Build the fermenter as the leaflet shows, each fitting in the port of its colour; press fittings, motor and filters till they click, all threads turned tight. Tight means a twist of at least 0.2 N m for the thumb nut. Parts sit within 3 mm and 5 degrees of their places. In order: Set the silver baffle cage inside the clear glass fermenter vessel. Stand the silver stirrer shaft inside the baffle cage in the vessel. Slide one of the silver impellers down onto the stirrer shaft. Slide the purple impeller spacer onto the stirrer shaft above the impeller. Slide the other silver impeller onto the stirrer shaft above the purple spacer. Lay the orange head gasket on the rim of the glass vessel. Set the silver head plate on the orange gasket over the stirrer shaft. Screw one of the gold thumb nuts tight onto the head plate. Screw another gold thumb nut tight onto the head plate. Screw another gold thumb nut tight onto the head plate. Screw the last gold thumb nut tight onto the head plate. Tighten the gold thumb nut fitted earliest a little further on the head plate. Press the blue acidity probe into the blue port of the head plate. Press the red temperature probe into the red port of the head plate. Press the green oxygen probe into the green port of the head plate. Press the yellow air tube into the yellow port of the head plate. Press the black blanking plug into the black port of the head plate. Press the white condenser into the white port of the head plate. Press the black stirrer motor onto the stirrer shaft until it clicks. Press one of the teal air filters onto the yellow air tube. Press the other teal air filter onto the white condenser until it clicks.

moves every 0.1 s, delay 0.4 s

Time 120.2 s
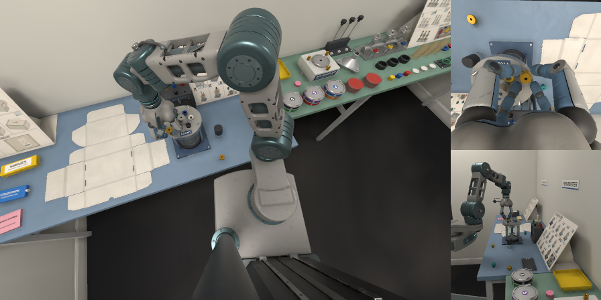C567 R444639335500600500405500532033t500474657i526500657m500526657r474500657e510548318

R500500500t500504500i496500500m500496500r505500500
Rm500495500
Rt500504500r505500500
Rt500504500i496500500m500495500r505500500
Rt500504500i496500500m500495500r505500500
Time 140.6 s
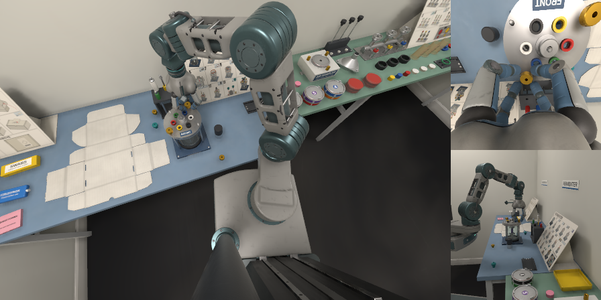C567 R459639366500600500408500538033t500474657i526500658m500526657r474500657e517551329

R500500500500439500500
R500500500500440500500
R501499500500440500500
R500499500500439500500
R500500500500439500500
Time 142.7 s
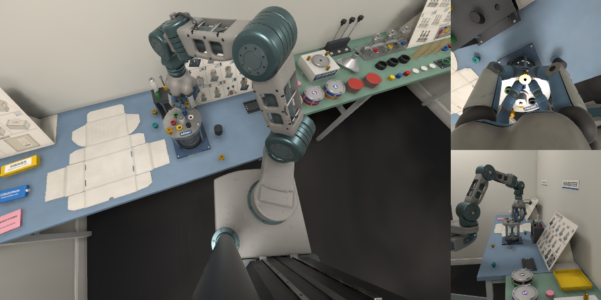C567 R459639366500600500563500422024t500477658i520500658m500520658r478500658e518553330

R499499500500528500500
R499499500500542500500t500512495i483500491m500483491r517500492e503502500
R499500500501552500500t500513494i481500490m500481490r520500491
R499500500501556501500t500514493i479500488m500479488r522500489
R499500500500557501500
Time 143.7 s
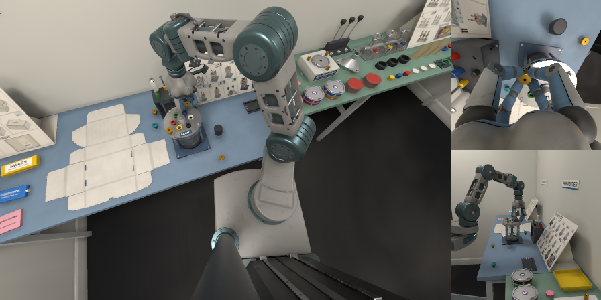C567 R459640366500600500460500408020t500480657i518500657m500518657r479500657e518553330

R500500501500557500500
R501499501500557500500
R501499501500558500500
R501499501500558500500
R502499501500557500500e501501501
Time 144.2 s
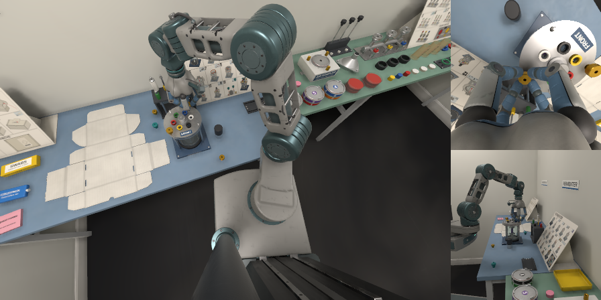C567 R459640366500600500401500488020t500480657i518500657m500518657r479500657e517552329

R502499500500557500500
R502499500500557500500
R502499500500557500500
R502499499500558500500
R502499499500558500500i480501489r522501488
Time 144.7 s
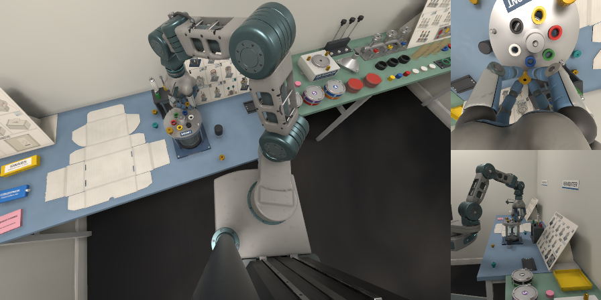C567 R459640366500600500440500580020t500480657i518500657m500518657r479500657e517551329

R502499499500557500500
R502499498500557500500
R502499498500557500500
R501499498500557500500i480501489r522501488
R501499498500557500500i480501489r522501489e500500500
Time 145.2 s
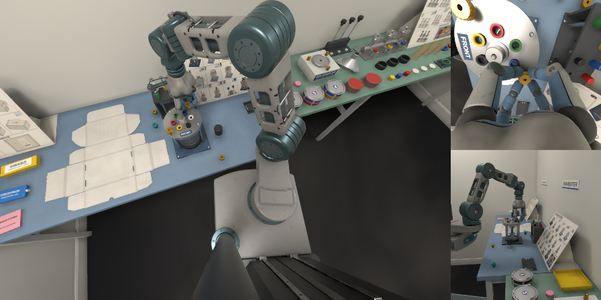C567 R459640366500600500539500592020t500480657i518500657m500518657r479500657e516550328

R501499498500557500500i480501489r522501488
R500499498500553500500i480501489r522501488
R500499498500534500500t500515493i480501489m500480489r522501488
Ri480502489r522502488
Ri480502489r522502488
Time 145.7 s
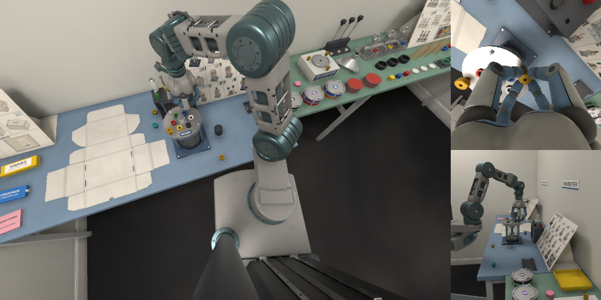C567 R459640366500600500599500513020t500480657i518500657m500518657r479500657e515549328

Ri480502489r522502488
Rt500511495i485501492m500484492r517501492
R499499498500496500500t500504499i495500498m500495498r506500498
R499499498500491500500t500499500i501500500m500501500r499500500
R499499499500479500500t500497500i503500500m500503500r497500500
R499500499499466500500t500496499i503500499m500504499r496500499
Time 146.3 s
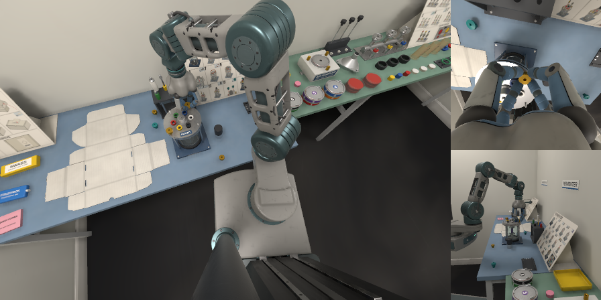C567 R459640366500600501596500472020t500480657i518500657m500518657r479500657e515549327

R500500499499453500500i502500499
R500500500500444500500t500499500r499500500
R500500500500440500500
R500500500500439500500i502500500m500501500
R500500500500439500500t500499501i503500501m500502501r500500501
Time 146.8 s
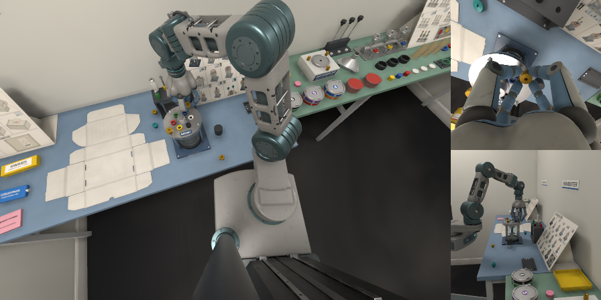C567 R459640366500600500600500509028t500476657i522500657m500522657r476500657e515549328

R501500500500439500500t500499500
R501500500500439500500t500499500r499500500
R500500500500439500500i501500500r499500500
R500500500500440500500m500501500
R500500500500440500500
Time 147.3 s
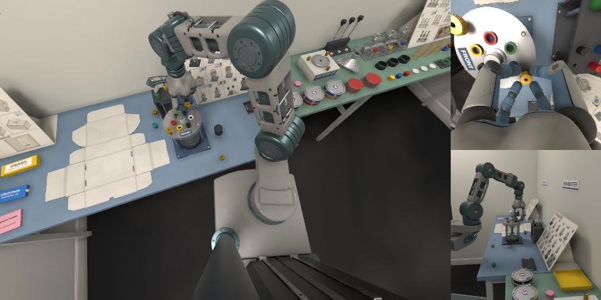C567 R459640366500600500538500593031t500475658i525500657m500524657r475500657e515550328

R500499500500439500500e502505503
R500499500500439499500
R501500500500439500500
R500500500500439500500
R500500500500440500500
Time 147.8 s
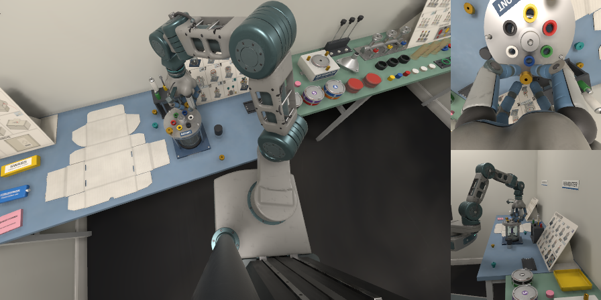C567 R459640366500600500434500575033t500474657i526500657m500526657r474500657e516551329

R500500500500440500500
R500500499500439500500
R500500500500439499500
R500500500500439499500
R500500500500439500500
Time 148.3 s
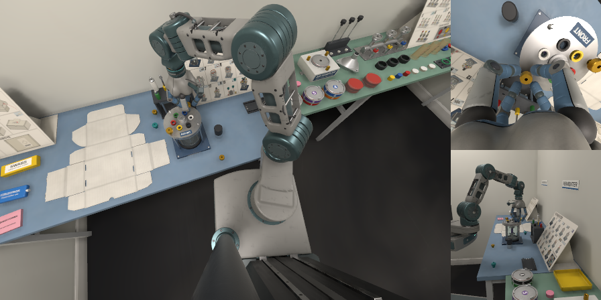C567 R459640366500600500403500475033t500474657i526500657m500526657r474500657e517552329

R500500500500439501500
R500500500500440500500
R500500500500440500500
R500500500500443500500
R501500500500464500500e502505501
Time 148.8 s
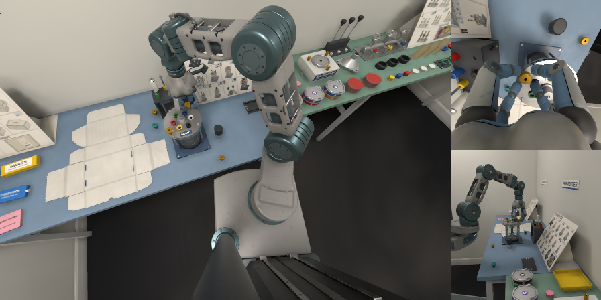C567 R459640366500600500480500402033t500474657i526500657m500526657r474500657e517553330

R500500500500486500500
hold
hold
Rt500505500i495500500m500496500r505500500
hold
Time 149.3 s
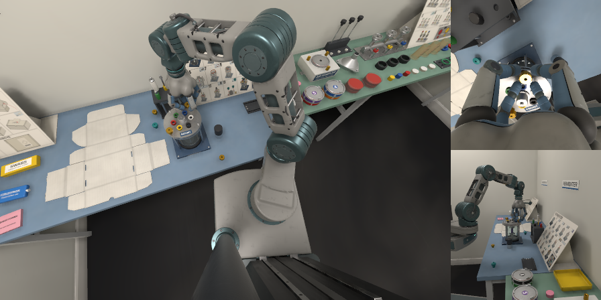C567 R459640366500600500562500421033t500474657i526500657m500526657r474500657e518554330

Rt500505500i495500500m500496500r505500500
Rt500505500i495500500m500496500r505500500
Rt500499500i499500500m500496500r505500500
Rt500499500m500498501r500500499
Rt500507497i490500496m500493497r509500496
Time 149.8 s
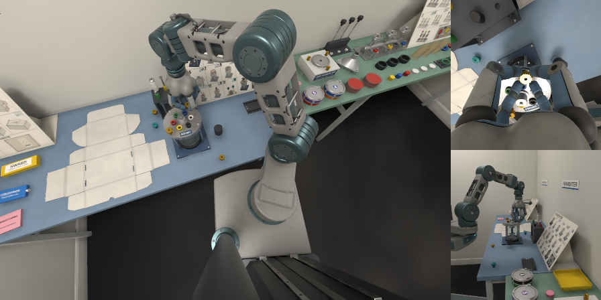C567 R459640366500600500562500422026t500478658i522500658m500523657r478500657e518554330

Rt500513495i483500492m500487493r515500492
R500500500500502500500t500513494i482500491m500485492r517500492
R500500500500514500500t500511495
R500499500500528500500m500485492
R500499500500542500500t500512494i482500490m500484491r517500491
R500500500500552500500t500513494i480500490m500482490r519500490
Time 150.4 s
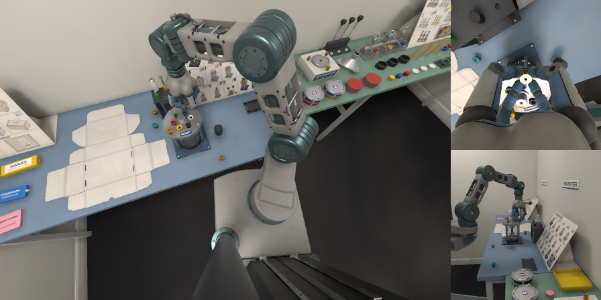C567 R459640366500600500562500422020t500480657i520500658m500520657r480500657e518554330

R500500500500556500500t500514493i478500488m500480489r522500488
R500499500500557500500t500515493
R500499500500557500500
R500499500500557500500
R500499500500557500500
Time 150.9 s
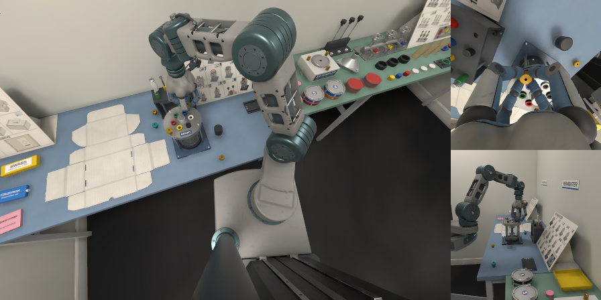C567 R459640366500600500500500400020t500481657i519500657m500519657r481500657e518554330

R500499500500557500500
R500499500500557500500
R500499500500557500500
R500499500500557500500e500500500
R500499500500557500500
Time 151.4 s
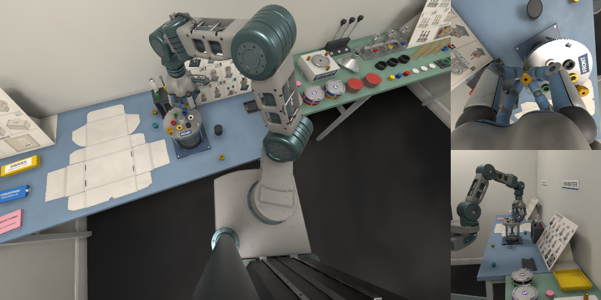C567 R459640366500600500414500449020t500481657i519500657m500519657r481500657e517552330

R500499500500557500500
R500499500500557500500
R500499500500557500500
R500499500500557500500
R500499500500557500500
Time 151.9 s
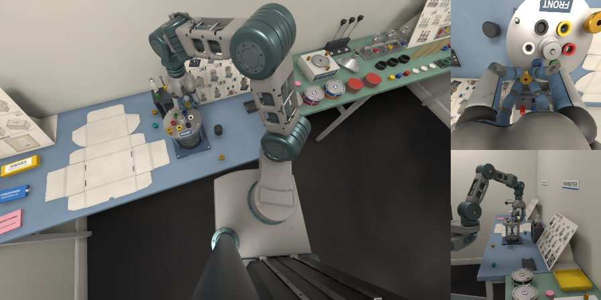C567 R459640366500600500413500549020t500481657i519500657m500519657r481500657e517552329

R500499500501557500500e501501500
R500499500501557500500
R500499500500557500500
R500499500500557500500
R500499500500557500500
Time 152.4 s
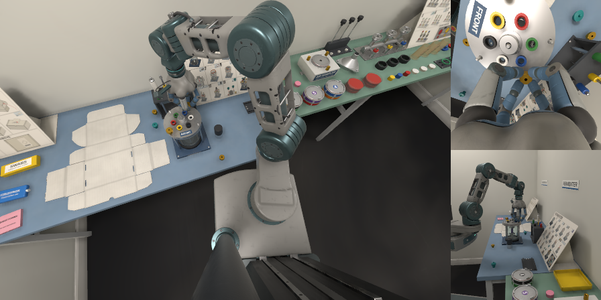C567 R459640366500600500498500600020t500481657i519500657m500519657r481500657e516550329

R500499500501557500500
R500499500501557500500
R500499500501557500500t500514493i478499488m500479488r522499488
R500499500500553500500
R500499500500534500500
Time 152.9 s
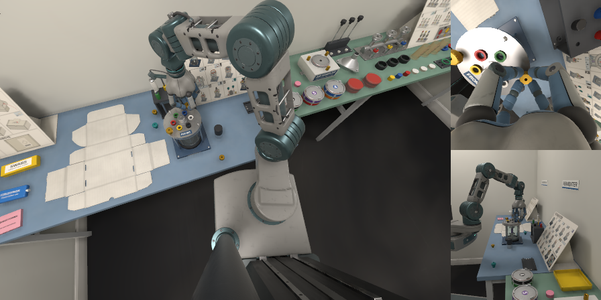C567 R459640366500600500585500553020t500481657i519500657m500519657r481500657e515550329

R500499500500513500500
hold
hold
hold
hold
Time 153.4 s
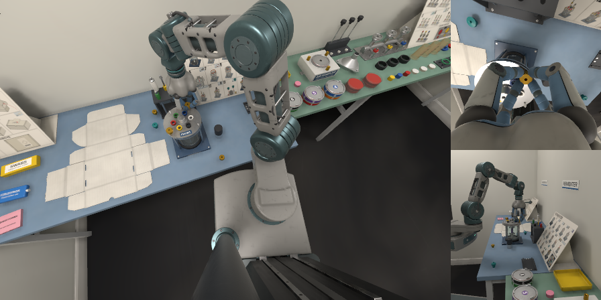C567 R459640366500600500597500474020t500481657i519500657m500519657r481500657e514549328

hold
R500498499
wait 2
R500498500500497500500t500507497i488499495m500489495r511499495
R500498500500491500500t500501500i499500500m500501500r499500500
R500498500500480500500t500498500i502500500m500502500r498500500
R500499500500467500500t500496500i504500500m500504500r496500500
R501499499500454500500t500496499i504500499m500504499r496500499
R501500499500445500500
R501500500500440500500t500498500i502500500m500501500r498500500
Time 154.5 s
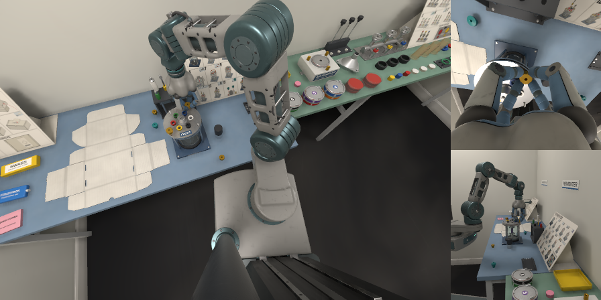C567 R459640366500600500598500479021t500480658i520500658m500520657r480500657e514549328

R500501500499439500500m500501500
R500500500499440500500i501500500
R500500500500440500500t500499500
R501500500500439500500m500500501e504504502
R500500500500439500500
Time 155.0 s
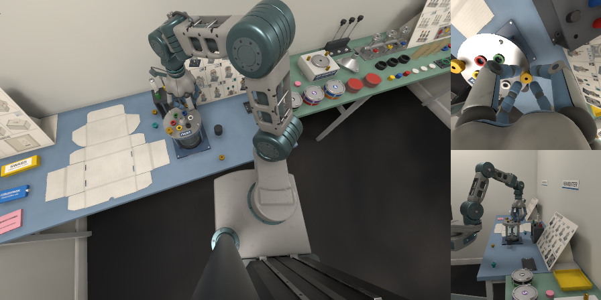C567 R459639366500600501580500559031t500475657i525500657m500525657r475500657e515549328

R500500500500440500500
R499500500500440500500
R500500500500439500500
R501500500500439500500
R501500500500439500500
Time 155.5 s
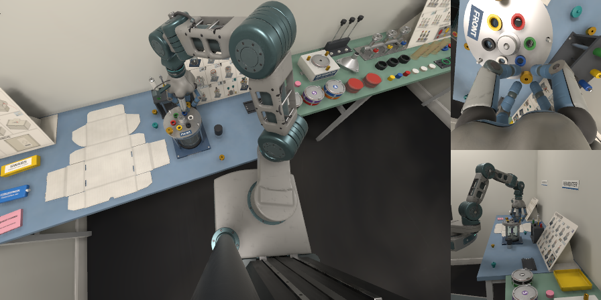C567 R459639366500600500483500599033t500474657i526500657m500526658r474500657e516551329

R500500500500440499500
R499499500500440499500
R500499500500439500500
R501500500500439500500
R501500500500440500500
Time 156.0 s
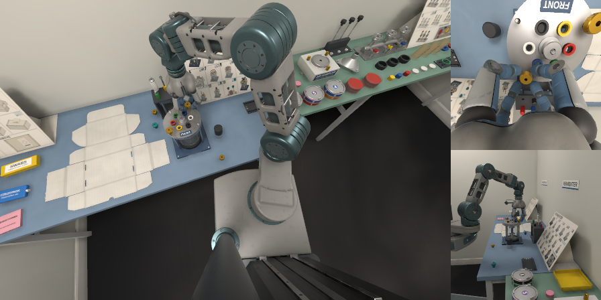C567 R459639366500600500404500529033t500474657i526500657m500526658r474500657e517551329

R499500500500440500500
R499500500500439500500e502504501
R500500500500439500500
R501500500500439500500
R500500499500439500500
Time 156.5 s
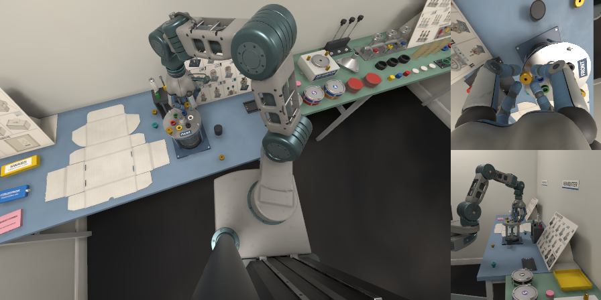C567 R459639366500600500431500428033t500474657i526500657m500526658r474500657e517552329

R500500500500444500500
R500500500500464500500
R500500500
hold
hold
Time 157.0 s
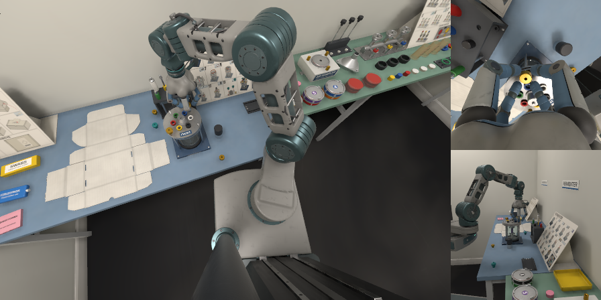C567 R459640366500600500534500406033t500474657i526500657m500526658r474500657e518553330

hold
R500500500500500500500
Rt500504500i495500500m500494500r505500500
hold
Rt500504500i495500500m500494500r505500500
Rt500505500i495500500m500494499r505500500
Ri500500499m500499499r505500500
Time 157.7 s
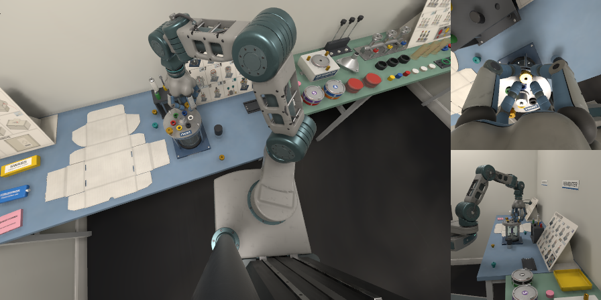C567 R459640366500600500562500421032t500474657i526500657m500526658r474500657e518554330

Rt500502499i495500498m500494498r504500499
Rt500507496i486500493m500485493r512500494
R501500500t500510494i482500491m500481490r516500491
R500500500500507500500i483500492m500483491
R500499501500521500500
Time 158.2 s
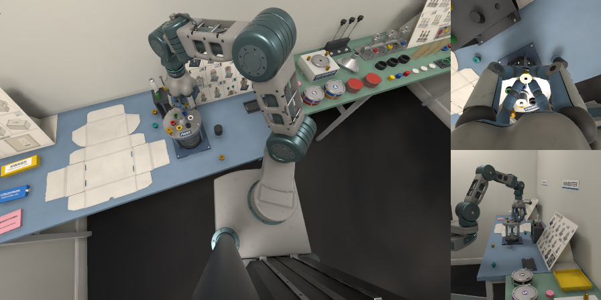C567 R459639366500600500562500421022t500479658i522500658m500521658r480500658e518553330

R500499501500536500500t500509496r514500492
R501500500500548500500t500510496i483500492m500483491r516500492
R501500500500554500500t500511495i481500490m500480490r518500490
R501500501500556500500t500513494i479500489m500478488r520500489e501501501
R501500500500557500500t500513493i478500488m500477487r521500488
R501500500501557500500
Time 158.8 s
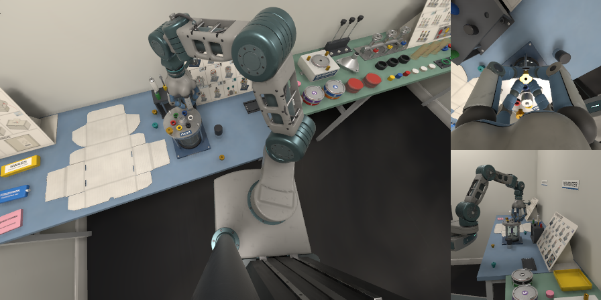C567 R459640366500600500538500407020t500480657i520500657m500519657r481500657e518553330

R501500500500557499500
R501499500500557500500
R501499500500557500500
R501499500500557500500
R501499500500557500500
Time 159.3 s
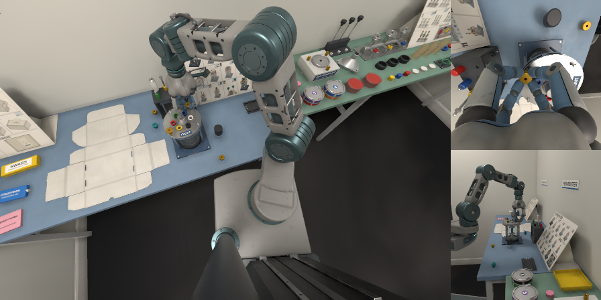C567 R459640366500600500442500419019t500480656i520500657m500518657r481500657e518553330

R501499499500557500500
R501499499500557500500
R501499499500557500500e500501500
R501499499500557500500
R501499499500557500500
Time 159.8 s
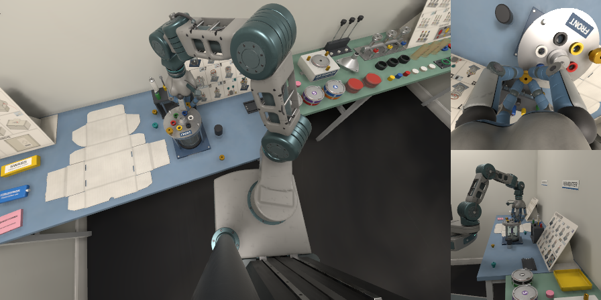C567 R459640366500600500400500509019t500480656i520500657m500519657r481500657e517552329

R500499499499557500500
R500499499500557500500
R500499499500556500500
R500499499500556500500
R500499499500557500500
